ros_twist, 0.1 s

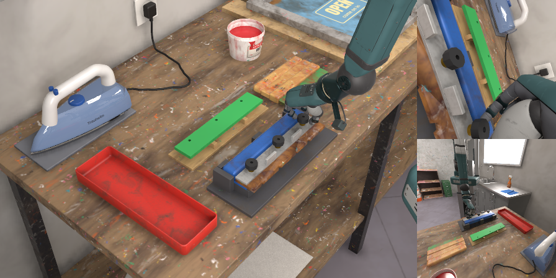R 525 221 80, 30 -24 -92, 60 80 -1, 16, tips 17 25 124, 15 68 126, 7 44 66. Base. Camera -442 641 955, 72 -14 -67, -20 -98 -1

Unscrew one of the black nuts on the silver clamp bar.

twist: {linear: {x: 0.005, y: -0.005, z: 0.003}, angular: {x: 0.86, y: 0.70, z: -1.50}}
gripper: {position: 0.020}
thumb: {thumb_x: -0.012, thumb_y: 0.005, thumb_z: -0.002}
index: {index_x: 0.000, index_y: 0.000, index_z: 0.000}
middle: {middle_x: -0.005, middle_y: -0.004, middle_z: 0.019}
cmd_vel: {linear: {x: 0.000, y: 0.000}, angular: {z: 0.00}}
